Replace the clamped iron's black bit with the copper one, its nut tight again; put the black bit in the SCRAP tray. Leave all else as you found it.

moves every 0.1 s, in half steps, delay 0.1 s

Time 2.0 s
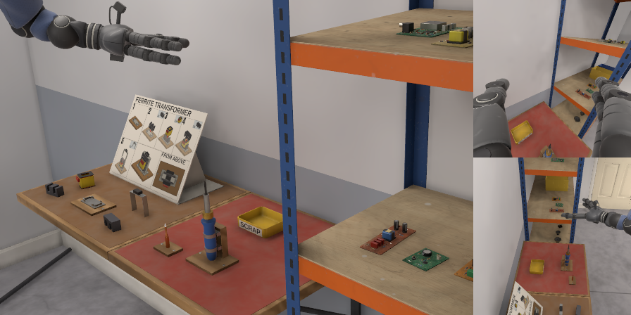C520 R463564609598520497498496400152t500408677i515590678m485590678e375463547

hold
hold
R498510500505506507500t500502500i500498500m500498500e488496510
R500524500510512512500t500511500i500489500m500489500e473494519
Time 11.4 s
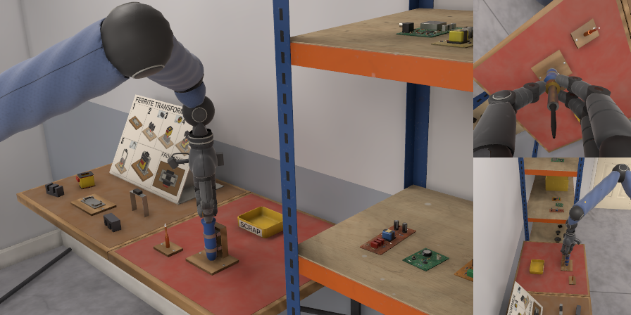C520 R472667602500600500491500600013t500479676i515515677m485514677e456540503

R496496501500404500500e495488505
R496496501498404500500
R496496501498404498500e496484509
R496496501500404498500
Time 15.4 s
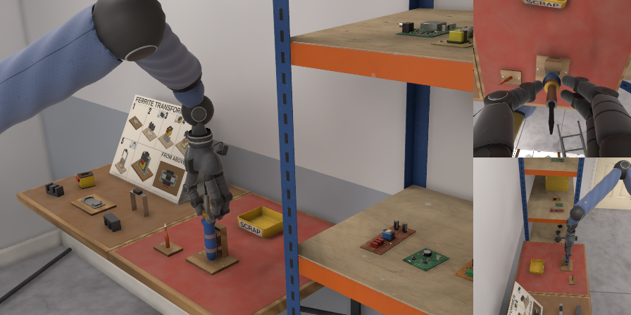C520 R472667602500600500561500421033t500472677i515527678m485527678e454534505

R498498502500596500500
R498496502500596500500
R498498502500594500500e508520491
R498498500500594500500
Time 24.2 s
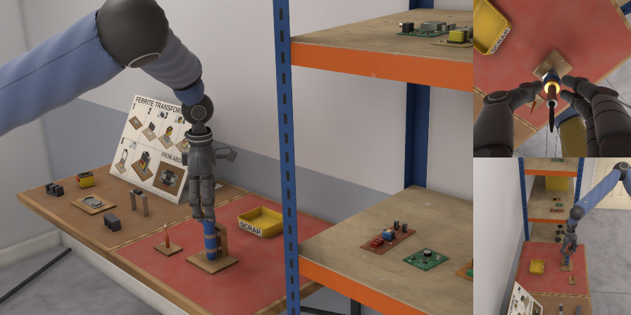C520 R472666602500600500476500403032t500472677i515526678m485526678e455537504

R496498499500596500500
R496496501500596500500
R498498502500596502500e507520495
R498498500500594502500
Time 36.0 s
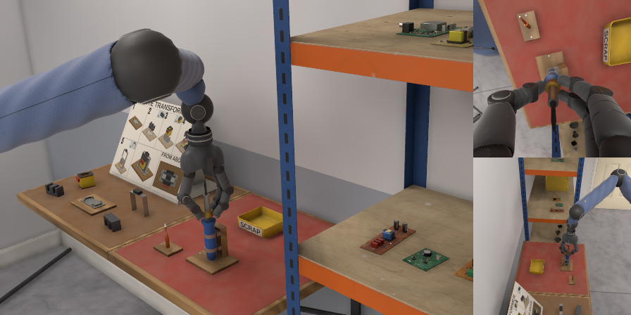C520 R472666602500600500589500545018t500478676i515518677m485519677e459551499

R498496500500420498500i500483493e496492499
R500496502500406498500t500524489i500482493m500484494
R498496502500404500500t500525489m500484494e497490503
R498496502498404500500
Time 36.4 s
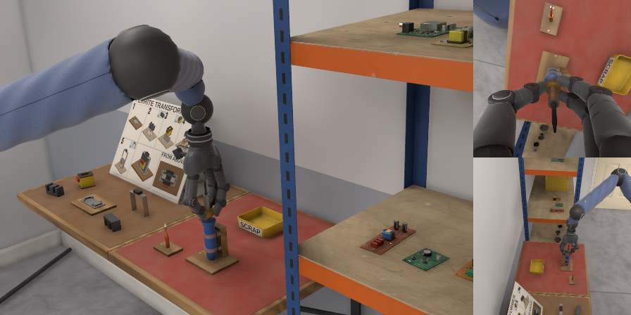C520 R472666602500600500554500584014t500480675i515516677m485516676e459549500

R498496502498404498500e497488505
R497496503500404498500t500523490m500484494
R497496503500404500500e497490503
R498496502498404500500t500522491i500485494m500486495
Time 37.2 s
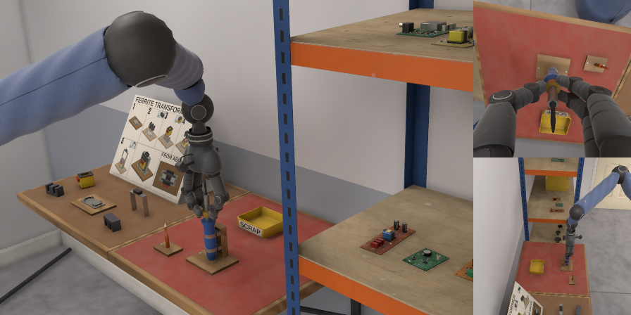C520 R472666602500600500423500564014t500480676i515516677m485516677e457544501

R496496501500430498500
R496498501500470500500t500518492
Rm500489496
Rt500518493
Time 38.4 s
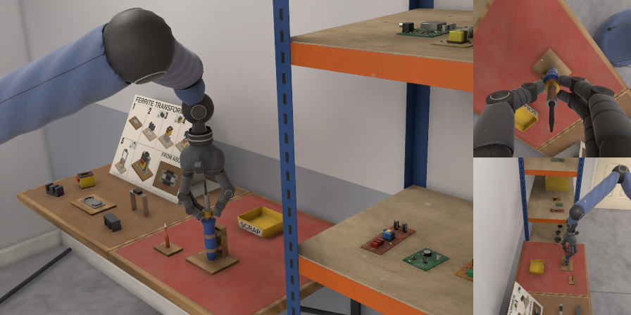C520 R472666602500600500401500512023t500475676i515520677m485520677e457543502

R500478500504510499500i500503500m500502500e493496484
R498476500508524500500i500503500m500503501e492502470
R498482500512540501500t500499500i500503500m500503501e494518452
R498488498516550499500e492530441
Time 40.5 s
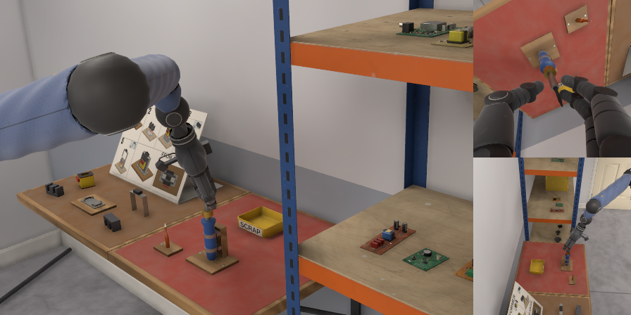C520 R473656601521593529475476594028t500474676i515524678m485524678e449554472

R498496502500498500500t500506500i500495500m500495500
Ri500495500m500495500
Rt500505500i500495500m500495500
Rt500505500i500494500m500495500
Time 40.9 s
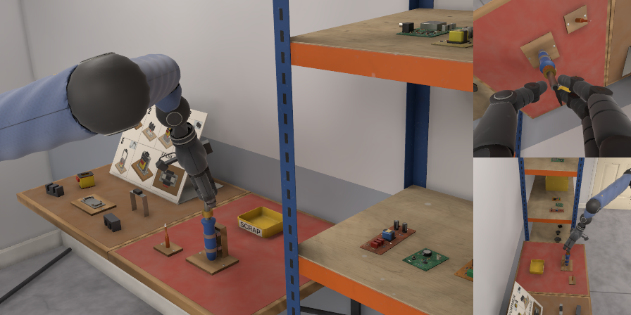C520 R474656602521593529475476594015t500481677i515518678m485518678e449554472

Rt500505500i500494500m500495500
Rt500505500i500499500m500495500
Rt500500499i500500499m500495500
Rt500499499m500495500
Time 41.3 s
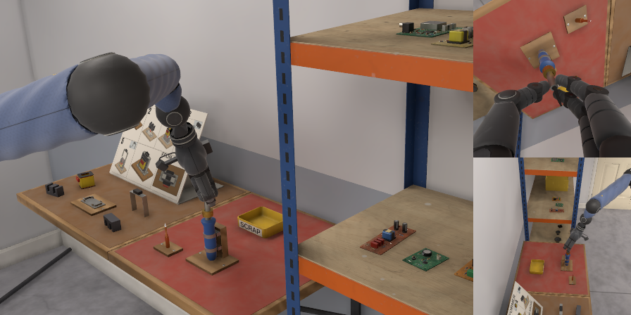C520 R474656602521593529475476594006t500485677i515515679m485512678e449554472

Rt500504498i500494498m500499499
Rt500508498i500492498m500498498
Rt500510497i500491498m500497498
Ri500491497
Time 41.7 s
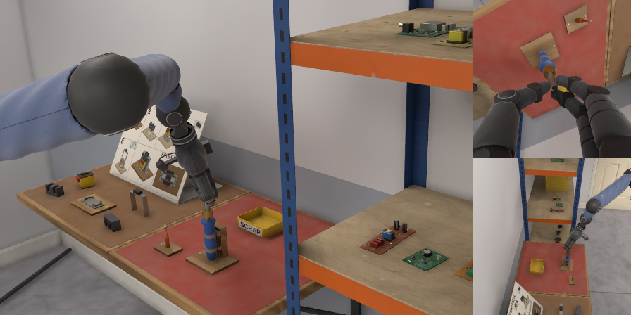C520 R474656602521593529475476594003t500486676i515515678m485508677e449554472

hold
R498494502i500489496
R498490502
R495486503
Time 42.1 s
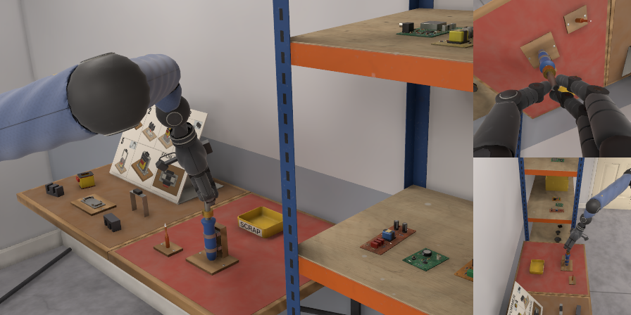C520 R474656602521593529475476594001t500488676i515516679m485506676e449554472

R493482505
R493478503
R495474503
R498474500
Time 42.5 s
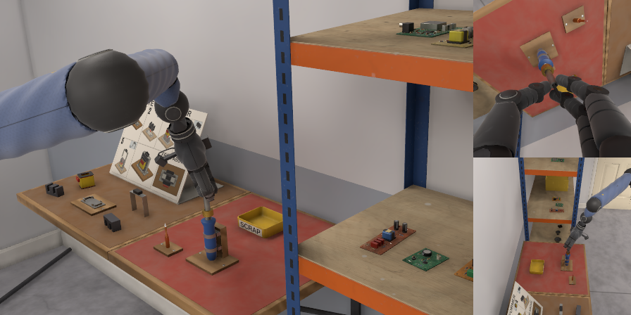C520 R473653602521593529475476594001t500487676i515515679m485506676e449553472

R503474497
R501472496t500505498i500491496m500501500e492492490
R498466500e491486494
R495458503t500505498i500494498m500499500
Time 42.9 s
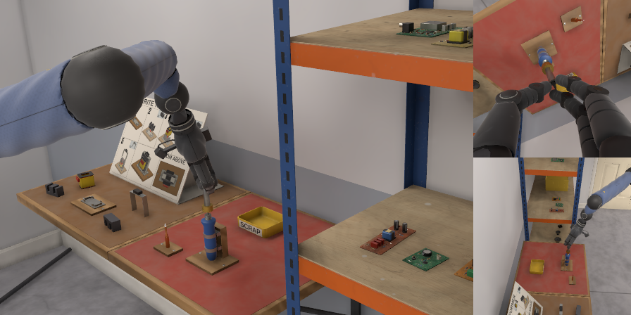C520 R474648601521593530475476594000t500490675i515512678m485506676e448551471

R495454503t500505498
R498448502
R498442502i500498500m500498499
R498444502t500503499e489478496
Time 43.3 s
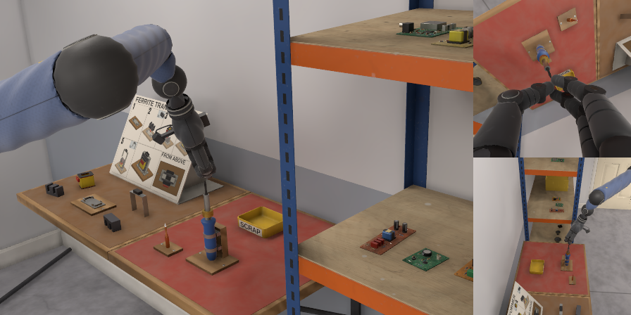C520 R474638602521593530475476594000t500493674i515507676m485506677e446547470

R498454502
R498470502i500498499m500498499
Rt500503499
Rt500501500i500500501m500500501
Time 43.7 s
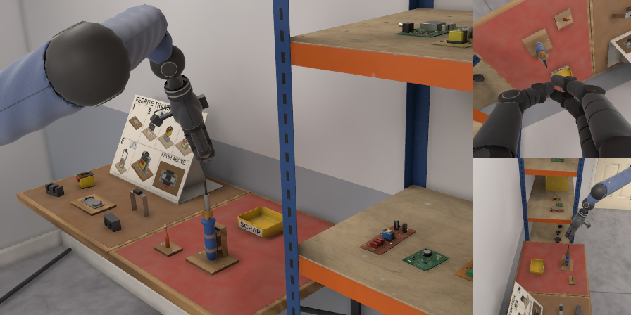C520 R474628602521593530475476594000t500493674i515507676m485506676e444543470

Rt500499501i500502501m500501501
Ri500501501
R496496501t500497500i500503500m500502500
Rt500490501i500509501m500509501
Rt500484501i500515501m500516501
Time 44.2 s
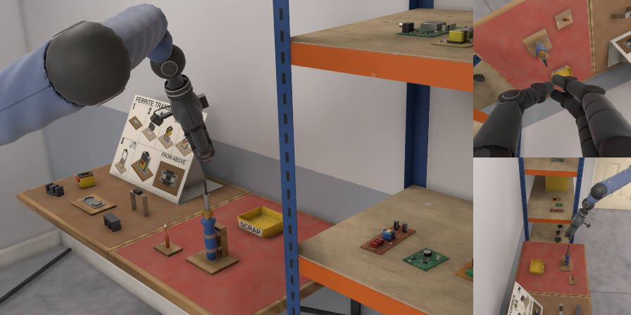C520 R474628602521593529475476594000t500491675i515508677m485507677e444542470

R498496502500502500500t500484501i500515501m500516501
Ri500510500m500511500
hold
R496508499t500499500
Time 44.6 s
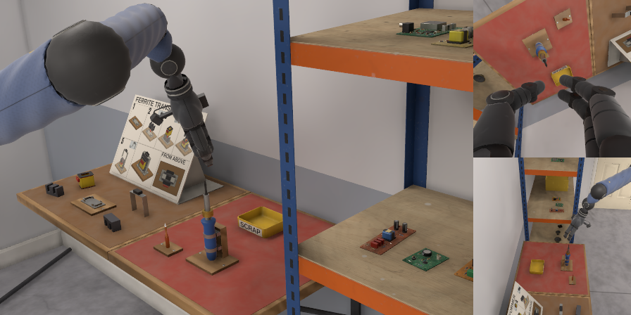C520 R474628602521593529476476594027t500474677i515524678m485523678e444542471

R496526501500498498500
R496542501
R496548499e507522497
R498550500
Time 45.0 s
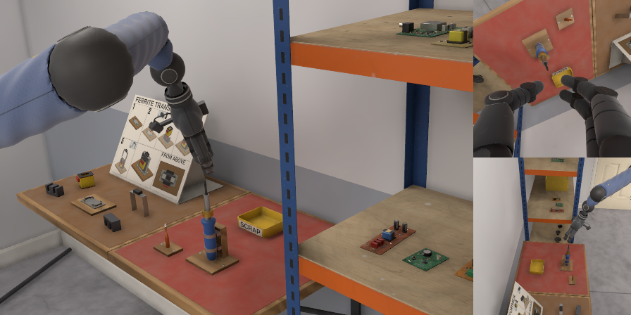C520 R474634602522593530475476594030t500473677i515525678m485525678e445545471

R498548502500500498500
R496550501
R496552501
R498550500e509526498
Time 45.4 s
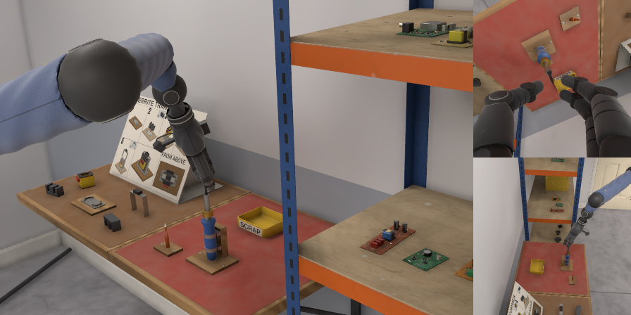C520 R473646602522593529475476594030t500473677i515525678m485525678e447550471

R498546500e506522499
R496530501
R496512501
hold
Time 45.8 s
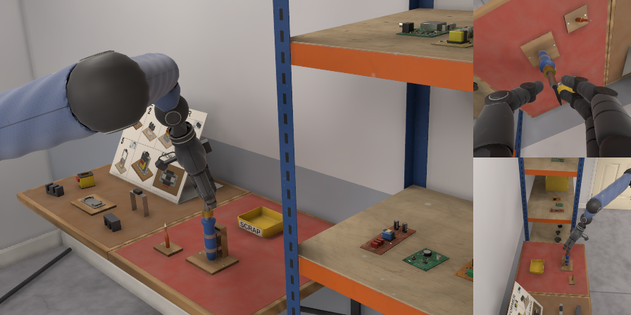C520 R473656602522593529475476594030t500473677i515525678m485525678e449554472

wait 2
Rt500501500i500499500m500499500
Rt500505500i500495500m500495500
R498496502500502500500
Rt500505500i500495500m500495500
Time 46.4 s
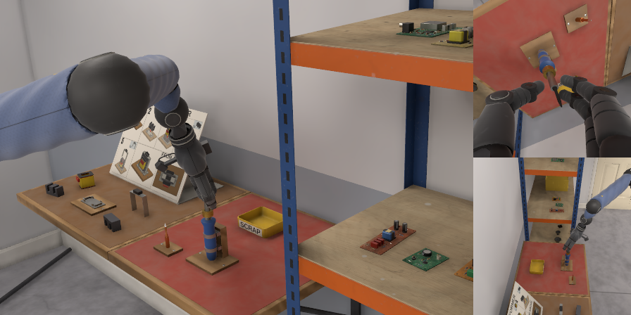C520 R473656602522593530475476594025t500476677i515523678m485523678e449554472

R498498502500498500500t500505500i500495500m500495500
Rt500505500i500495500m500495500
Rt500505500i500495500m500495500
Rt500505500i500495500m500495500
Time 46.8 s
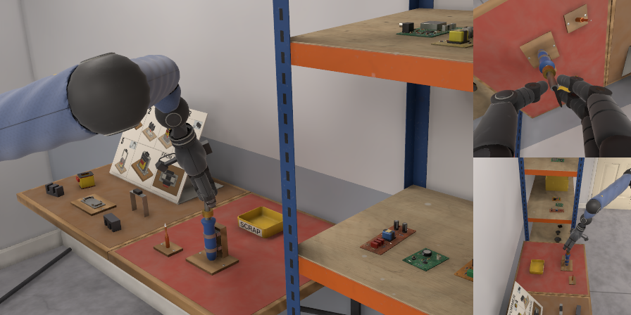C520 R474657602522593530475476594014t500481677i515518678m485518678e449554472

Rt500505500i500495500m500495500
Rt500500499i500499500m500495500
Rt500499500m500495500
Ri500500499m500495500
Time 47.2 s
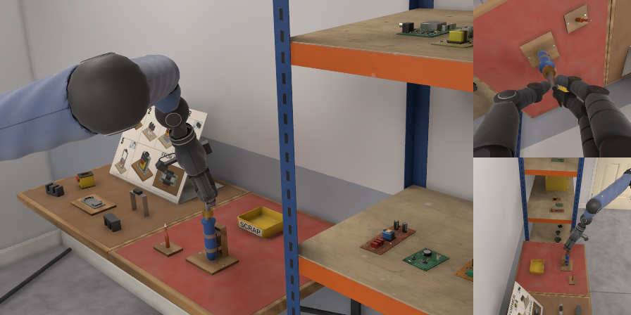C520 R474656602522593530475476594007t500484677i515515679m485511678e449554472

Rt500503499i500497499m500499499
Rt500507498i500495499m500499499
Rt500509497i500492498m500497498
Ri500492497
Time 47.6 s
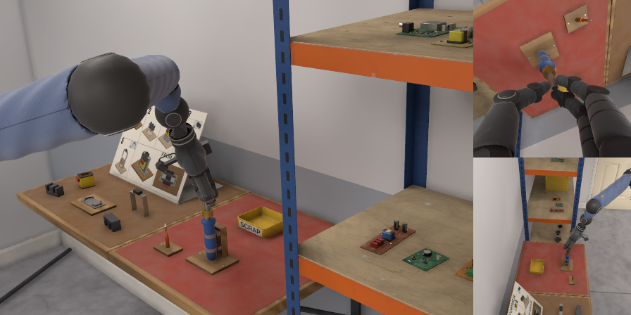C520 R474657602522593530475476594004t500485676i515515679m485508677e449554472

Ri500491497m500497499
R498492500
R498488500
R496490501
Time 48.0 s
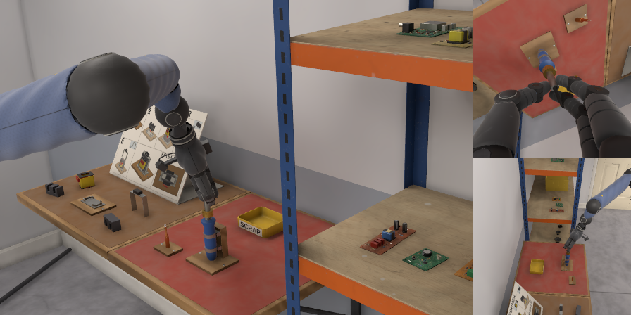C520 R474656602522593530475476594001t500486676i515515679m485505676e449554472

R496492501
hold
R498492502
R498490502
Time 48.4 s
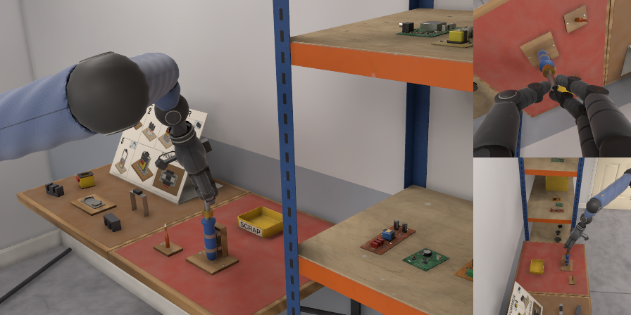C520 R473655602522593530475476594001t500486676i515515679m485505676e449554472

hold
R496494499
R496494499
hold
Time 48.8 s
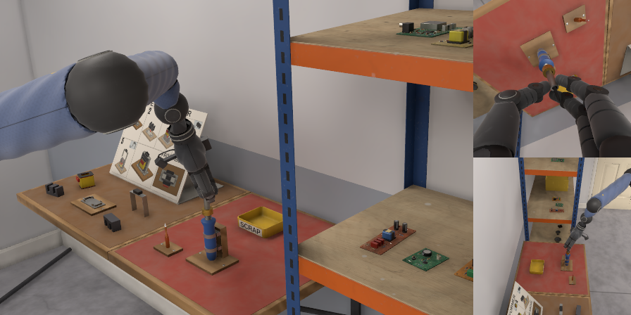C520 R473654602522593530475476594001t500486676i515515679m485505676e449554471

R498494502
R495494503
R495492505
R495484503
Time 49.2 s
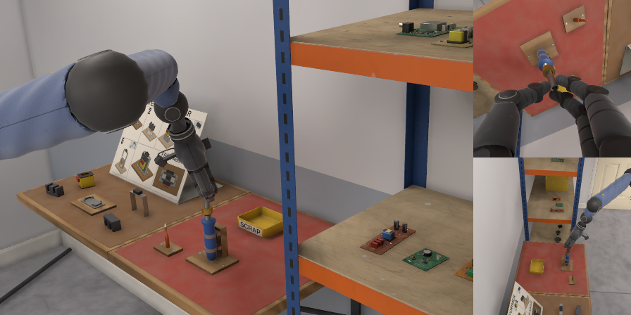C520 R473653602522593530475476594001t500486676i515515679m485505676e449553472

R496476501
R498474498
R501474496
R500468498e493490496
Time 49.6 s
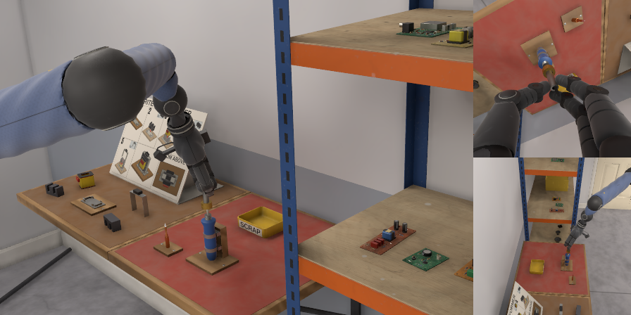C520 R473649602522593530475476594001t500486676i515515679m485505676e448552471

R497462503e492482498
R495458505
R496452501
R498446500
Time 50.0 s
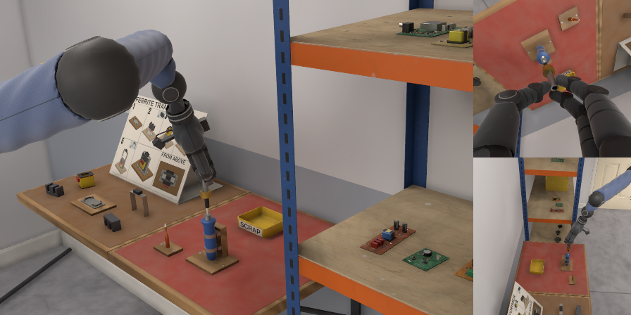C520 R473642602522593530475476594001t500486676i515515679m485505676e447548471

R498442502
R497446503e490478500
R498458502498500500500
R498476502
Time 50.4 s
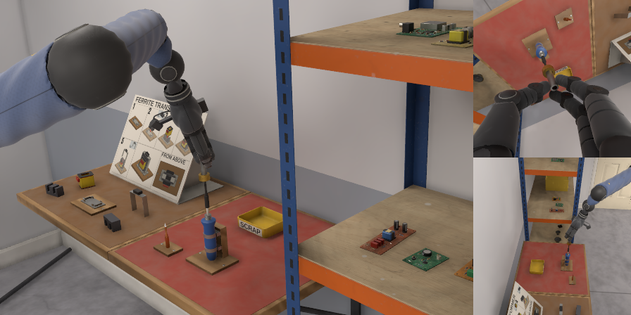C520 R474630602522593530475476594001t500486676i515515679m485505676e444544470

hold
hold
hold
hold
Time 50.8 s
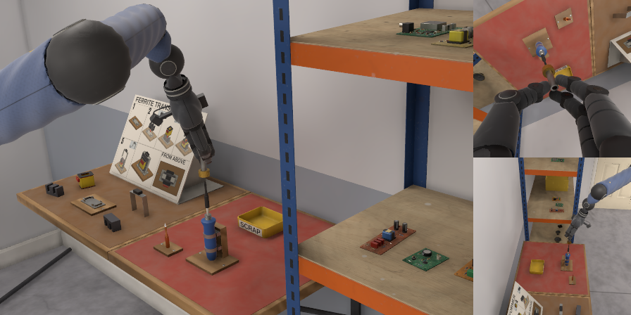C520 R474628602522593529475476594001t500486676i515515679m485505676e444542471

R495512523500494500500
R496532548500486500500
R498550567500480500500
R498560577502476500500e533518554
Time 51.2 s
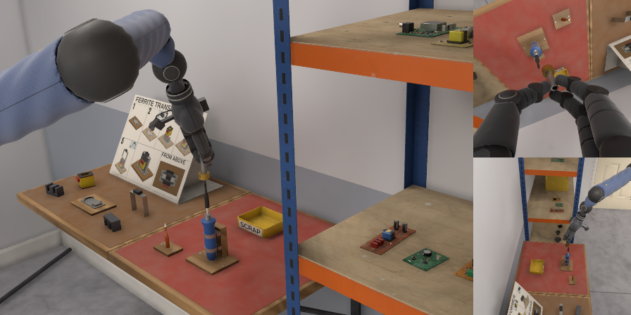C520 R473632607520593530470477592001t500486676i515515679m485505676e447543475

R495564583502474500500e536520561
R495564583502474498500e538526563
R496566579502474498500e536532563
R496572575502474500500e534538560
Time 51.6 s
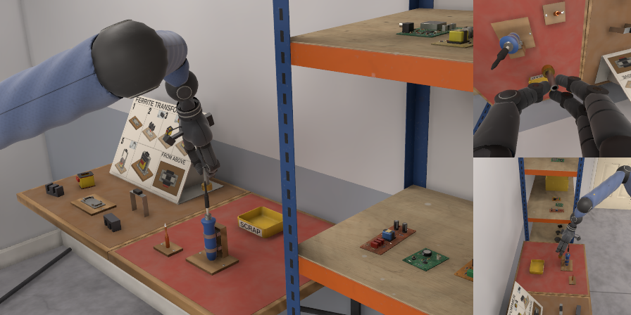C520 R473649627513593534451476584001t500486676i515515679m485505676e455546491

R497582563502478500500e532542552
R497590544502486498500e528548541
R497596524i500491496e525556526
R496596509e521560515
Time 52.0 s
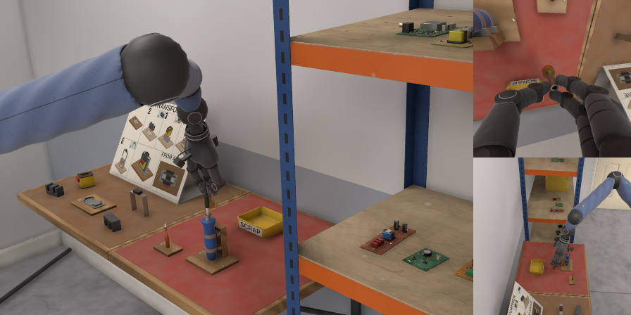C520 R472668639508593535440476576001t500486676i515515679m485505676e462553505

R498584502e516554510
R498570500e513546507
R498552502e510536502
R498536500502500500500e506530501
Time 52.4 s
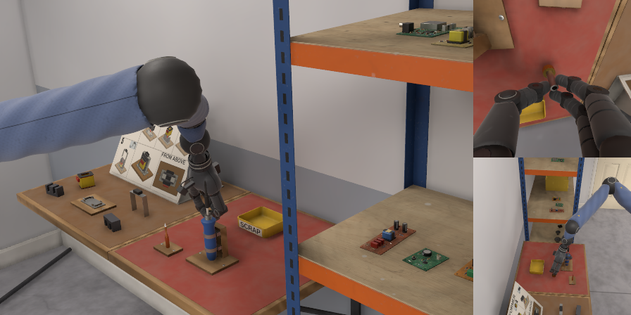C520 R472685640508593536440476576001t500486676i515514678m485505676e465564509

R498516500
hold
hold
Rt500503499i500495499
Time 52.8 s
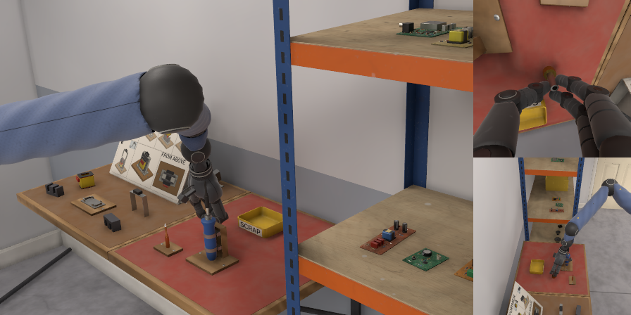C520 R472690640507593536440475576001t500486676i515515678m485505676e466567509

Rt500501500i500499500
R498498502500502500500t500498500i500501500m500502500
Rt500497500i500502499m500503500
R496496499t500496500i500503499m500505500
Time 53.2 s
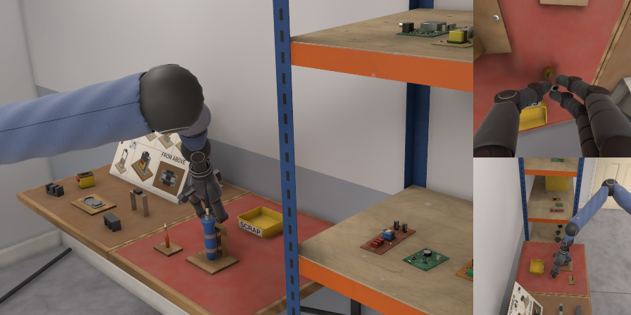C520 R472690640508593536441475577004t500485676i515516679m485506676e466567509

R498490500500502500500t500492500i500508500m500512501
R498466502t500491500i500508500m500515502
R498440502i500505500
R496418499t500497500m500507501e487458485
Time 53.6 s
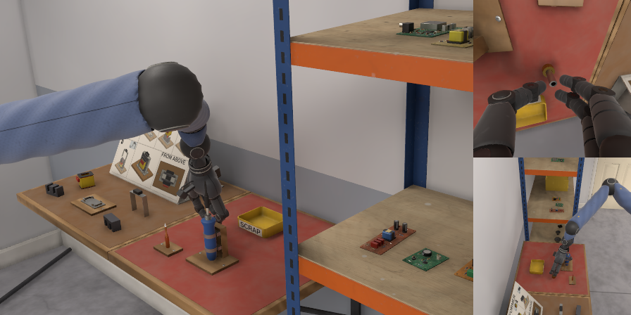C520 R472686640508593537442475577022t500476676i515524678m485519677e466566508

R497404493m500504500e483452484
R499400484498504502500m500502500e480452471
R498402469498508502500e477458464
R499404457498516502500e473458453
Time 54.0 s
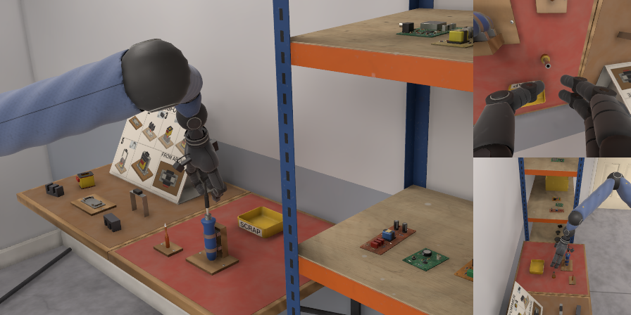C520 R472665637508593536443475578027t500475677i515524678m485524678e462556503

R499410447497520503500e472462449
R498414442497522505500e470468447
R500414441497522505500e470472449
R498414440495520503500e468472450
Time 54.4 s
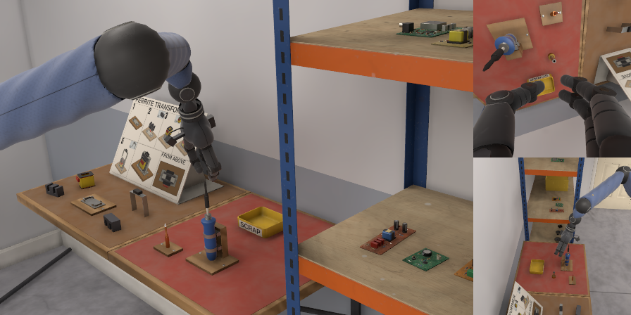C520 R473646625511594534457474586027t500475677i515524678m485524678e455547492

R498414440495520503500e467472452
R499418438495524503500e469476455
R499428438495526505500e472482457
R498474442495520505500e482502461
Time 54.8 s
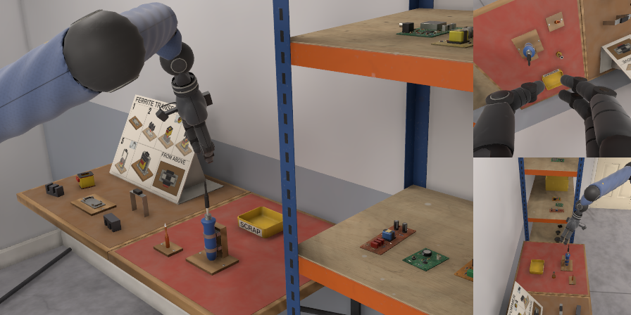C520 R473628611515594529473475593027t500475677i515524678m485524678e448540480

R500524453497514503500e493524466
R500564473498508502500e506536481
R500586490e516542493
R498592500e519544498
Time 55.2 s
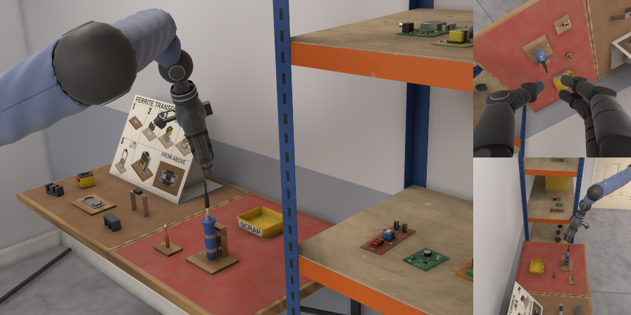C520 R474636602515595526482476595027t500475677i515524678m485524678e446543474

R496584501e516542499
R494568499e513536497
R496546499e509528496
R496522499
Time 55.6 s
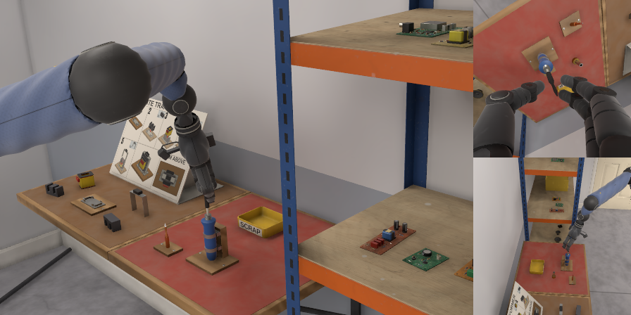C520 R473653602515595526482477596027t500475677i515524678m485524678e450551475

hold
R498498502
hold
hold
hold
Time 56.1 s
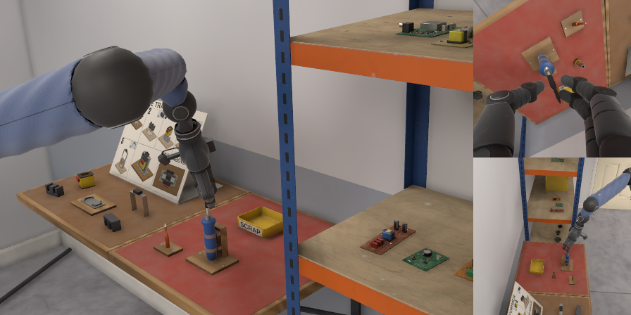C520 R473656602515595526481477595027t500475677i515524678m485524678e450553475

R498496500500502500500t500505500i500494500m500496500
R500496500
Rt500505500i500494500m500496500
Rt500505500i500494499m500496500
Rt500505500i500494499m500496500
